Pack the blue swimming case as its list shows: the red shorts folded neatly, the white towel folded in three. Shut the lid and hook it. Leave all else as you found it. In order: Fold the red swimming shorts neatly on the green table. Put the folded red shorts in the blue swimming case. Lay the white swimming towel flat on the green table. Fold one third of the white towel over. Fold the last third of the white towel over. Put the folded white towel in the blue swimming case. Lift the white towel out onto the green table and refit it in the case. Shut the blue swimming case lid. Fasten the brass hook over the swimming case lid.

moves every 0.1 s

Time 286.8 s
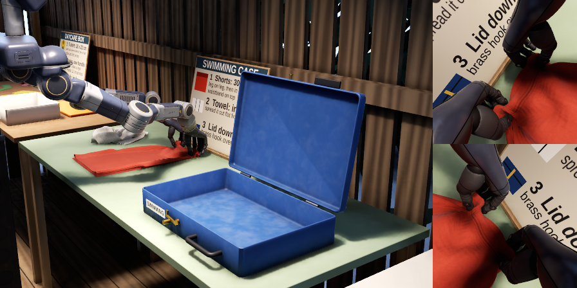C516 R474676814496600494547507588001t517545620i521561625m504560624r487557622l472559610e429614725 L456676841493600499402493484003t517457621i522439625m505440624r487442622l472441610e356616829

Ri499485495m500494498l500499500 Li499515495
R498505497498500500500m500494498
Ri499484495r500499500 Lm500506498r501502499
Rm500493498 Ll500501500
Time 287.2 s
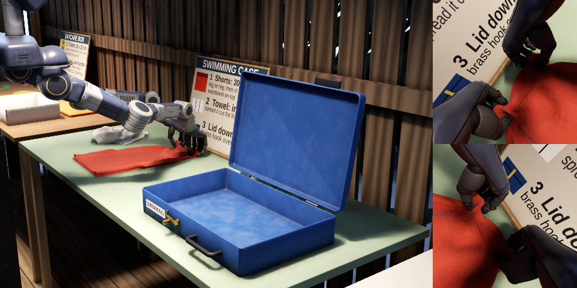C516 R474676814497600493547507588001t517544621i521561625m504559625r487556622l472558610e429614725 L455676841493600499402493484003t517457621i521439625m504440624r488442622l473442610e356616829

R499505496t501516493r500499500l500499500 Lt501482492
R499504496i500484494r500498500 L496503500i499516495m500506498r500502499
R497498494499501501500i500483494m501493497l500499500 L494497500500499501500
R495490492500502500500t501517492l500499500 L491489499m500507498r500503500l500501500
R493481491501503499500 L489481498500498500500t501481492i499517494
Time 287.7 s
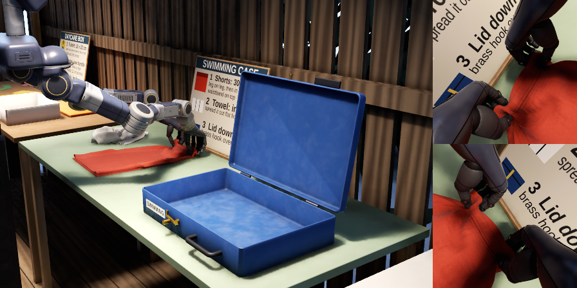C516 R473673812496600494549507587000t518545621i522560626m504557624r487555622l472556610e430614722 L453673840492600499402492483002t517457622i522439626m504441625r487443622l473443610e354617831

R491475491501503499500r500499500l501499500e507495484 L487475496501498499500t501481491m501507497r500503500
R489474490501503499500i498483494 L485473495501499498500t501480491l500501500
R488473489502503499500t501517492m500495498 L484473494500499497500m501507497r500502499e485501513
R486473488502502499500r500499499 L483474494500498497500
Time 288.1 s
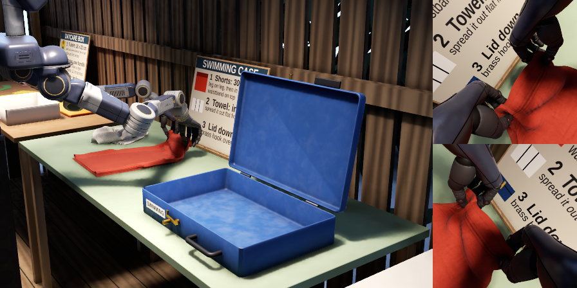C516 R469663809498600496552504585000t517545621i523560626m504556624r487554622l473556610e432614713 L448663838496600499402496480002t517457622i522439626m504442625r487445622l473444610e347619836

R485473487502502498500t501518492m500494498r500498499l500499500 L481474493501498497500i498518493l500501500
R485474486503503498500 L480475491501499497500r500502500
R484476485503502498500i497482493 L480476491501499497500
R484478485503502498500t501518491i497481493m500494497l500499500 L480478491501498497500
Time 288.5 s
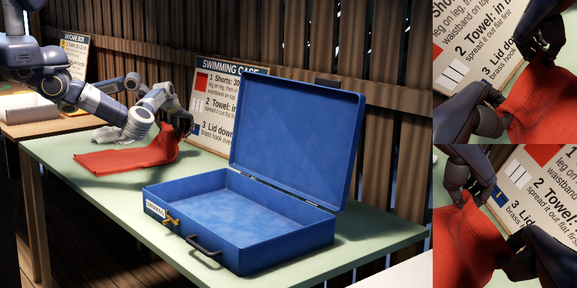C516 R461651803501600502555498584000t517546621i522561626m504556624r487552621l473555610e433615705 L440651833502600501402502478001t517456622i522438626m504441625r487446622l472445610e339622839

R484481486503502498500e500500484 L481480491501498497500
R486484487502501498500 L483484492501499497500
R489487488502501498500r500499500 L485488494500499497500
R494493492m501494498 L491493498
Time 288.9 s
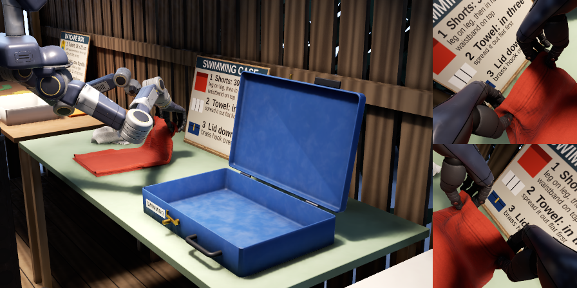C516 R455645799504600507556492582000t516546621i521561626m503555624r487552621l473554610e432616698 L434645829507600501403507477001t517456622i522438626m504441625r487446622l472445610e334625840

L496497501
Rl500499500
Rt502519491
R502499498
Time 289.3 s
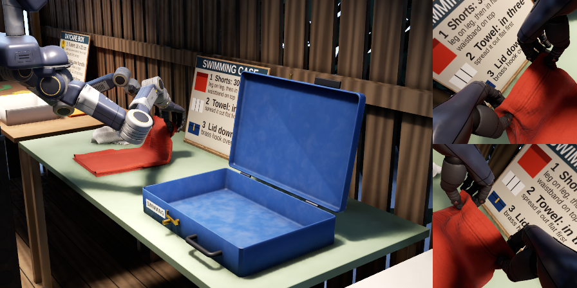C516 R455645799504600506556493583000t517546621i521561626m504555625r487551621l473553610e432616697 L434645829507600501403507476001t517456622i522438626m504441625r487446622l472445610e334625840

Ri499480493 L498499502501500500500
Rm501493497r500499500 Le502506493
Ri499479492 Le505514484
Rl500499500 Le506516479
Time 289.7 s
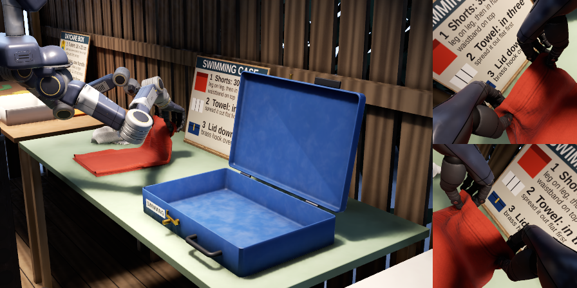C516 R455645799504600506556493582000t517546622i521561627m504555625r487551621l473553610e432616697 L433644829507600502403507477001t517456622i522438626m504441625r487446622l472445610e334628836

Rt502520490 Le507515478
Le507514478
L499500502e508513478
Le508511479
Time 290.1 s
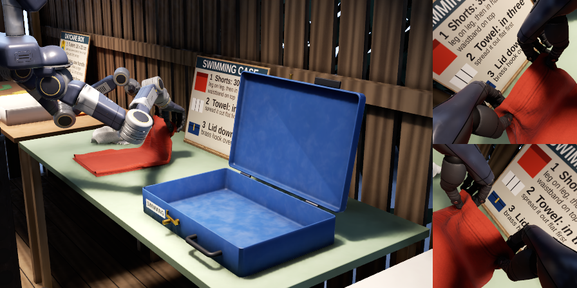C516 R455645798504600506556493582000t517546622i522561627m505555625r487550621l472552610e432616697 L434644829507600502403507477001t517456622i522438626m504441625r487446622l472445610e337635827

Le507508481
Re493512506
Re485524512 L498501502
R501500499e482527515
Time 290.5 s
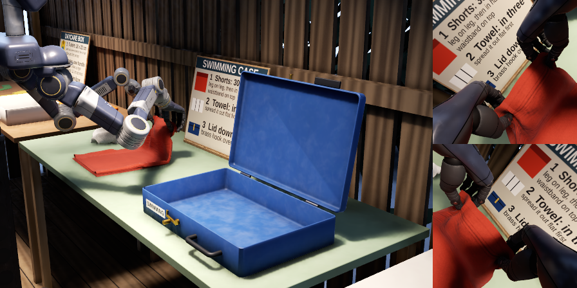C516 R455644798504600507556493582000t517546622i522561627m505555625r487550621l472552610e429621700 L434645829507600502403507477001t517456622i522438626m504441625r487446622l472445610e339637822

Re482524516
Re482522516
Re482520517 L499499502
Re482518518
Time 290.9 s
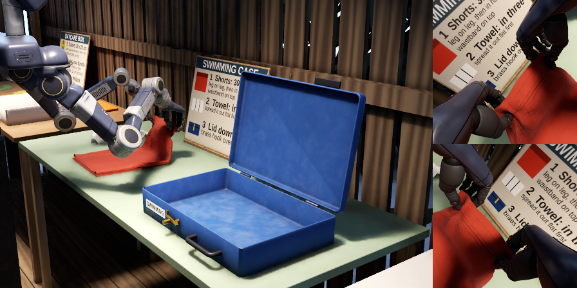C516 R455644799503600507556493582000t517546622i522561627m505555625r487550621l472552610e421631706 L434645829507600502403507477001t517456622i522438626m504441625r487446622l472445610e339637822

Re482516518
Re482514518
Re482512518
R499498497500500499500e483510516 L497497501
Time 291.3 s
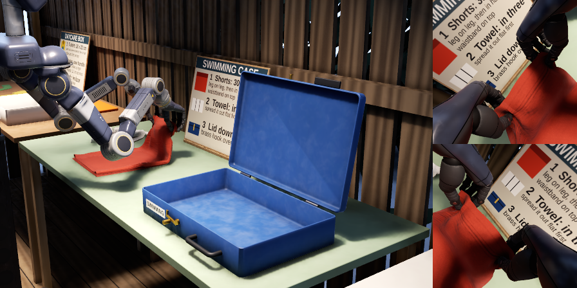C516 R455644799504600507556492582000t517546622i522561627m505555625r487550621l472552610e412637714 L434644829507600502403507477001t517456622i522438626m504441625r487446622l472445610e339637822

R495493494501499498500e486508510 L494492497501500498500
R490488492502499498500 L490488493501501497500
R487486491503499497500 L487486491501501496500
R484485490503500497500 L485485489501501496500
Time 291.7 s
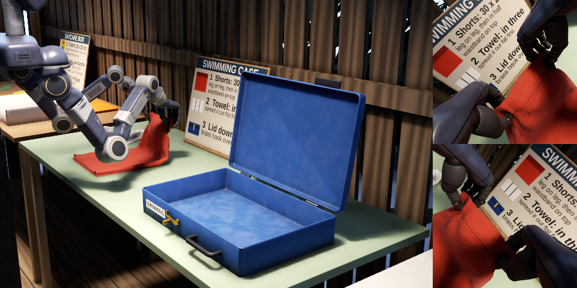C516 R450639796507599511555487583000t517546622i522561627m505555625r487550621l472552610e407641715 L429639826512599503403513478001t517456622i522439626m504441625r487446622l472445610e337639821

R481485489503500497500 L482485488501501496500
R478485487504499498500 L479485486501500495500
R476485485504499498500 L476485485501500495500
R475487483504500497500 L474487484501500495500m500508497
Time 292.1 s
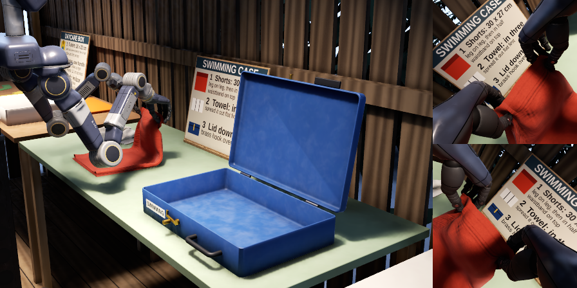C516 R441633790511598517554480582000t517546622i522560627m505555625r487550621l472552610e402644712 L420633820520598505405520478001t517456622i522439626m504441625r487446622l472445610e332643818

R473491483504500497500 L473491483501500495500
R472497482504500497500 L472496483501500495500
R472504482505500497500 L471504483501500495500t501480491
R472511482505500497500 L471511483501501494500
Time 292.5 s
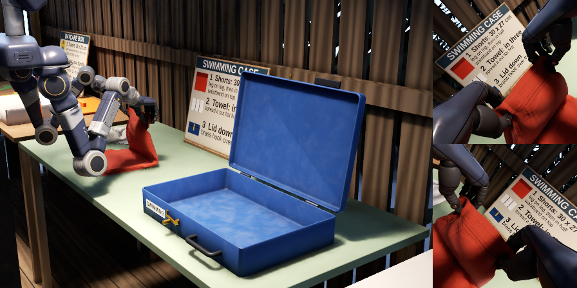C516 R429633782516596524553471580000t517546622i522561627m505555625r487550621l472552610e390651706 L409633812528596506407529479001t517456622i522438626m504442625r487446622l472445610e322649810

R472516482505500496500 L472516483502501493500
R472519483506500496500 L472520483502500494500i498519493l500501500
R473521483506500496500 L473521483501500494500
R475521483505500497500 L474522484501500494500
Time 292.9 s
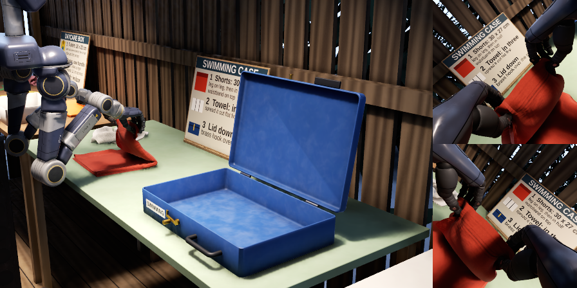C516 R419640776521593531551462577000t517546622i522561627m505555625r487550621l472552610e357654697 L399640805536593508409537480001t517456622i521438626m504441625r487446622l472445610e300654785

R476521485504500497500 L476521485501500494500
R477521486504500497500 L477521486501500495500
R479522486504500498500 L478521486501500495500
R480521487504500498500e456466477 L480521487501500495500
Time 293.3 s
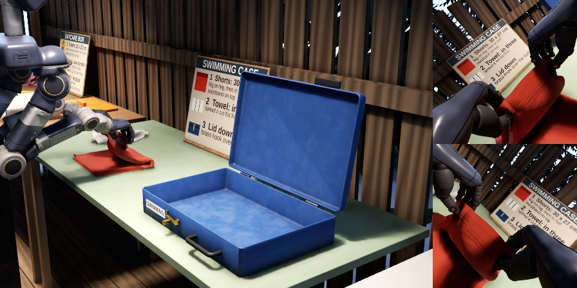C516 R408651769525589538549455574000t517546622i522561627m505555625r487550621l472552610e327642688 L388650798545589510413546481001t517455622i521438626m504441625r487446622l472446610e279644760

R481520488504500497500e468469473 L482521488501500496500
R483520489504500497500e481473469 L483520490501500496500
R486519490503500498500e493479468 L485519491500500496500
R488517491502500499500 L487517492500499497500
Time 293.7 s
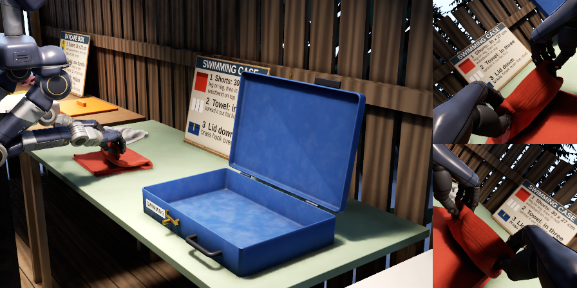C516 R401659765528586543547449572000t517546622i522561627m505555625r487550621l472552610e318630674 L381659794550586511416551481001t517455622i521438626m504441626r487446622l472446610e263633756

R489516493502500499500 L489515493501499498500
R492512494 L491512495501500498500
R496506497
L499501500
